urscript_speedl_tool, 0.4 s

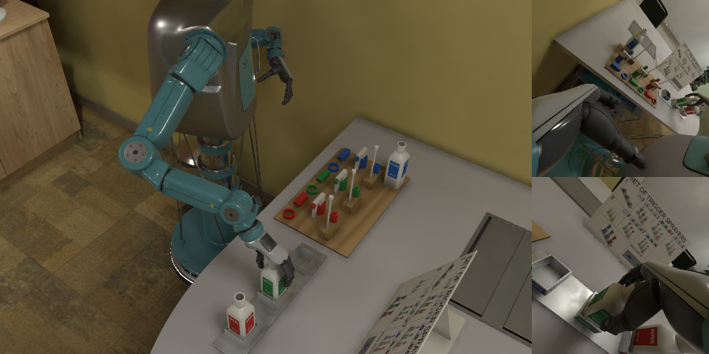R 13 1160 856, 0 100 0, 81 0 -59, 68, tips 15 5 125, 21 88 126, 3 88 126. L 17 1097 1598, -46 22 -86, -77 -58 27, 96, tips 15 12 123, 21 -106 124, 4 -106 125. Base. Camera 1281, -1 69 72, 100 1 0

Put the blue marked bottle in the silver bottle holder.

speedl(in_tool([0.012, 0.003, -0.032, 0.00, 0.00, 0.00]), a=5) # right
rq_move(73) # right
set_thumb([0.000, 0.003, 0.000]) # right
set_index([0.000, 0.000, 0.000]) # right
set_middle([0.002, -0.002, 0.000]) # right
speedl(in_tool([0.000, 0.000, 0.000, 0.00, 0.00, 0.00]), a=5) # left
rq_move(0) # left
set_thumb([0.000, 0.000, 0.000]) # left
set_index([0.000, 0.000, 0.000]) # left
set_middle([0.000, 0.000, 0.000]) # left
set_base([0.000, 0.000, 0.000])
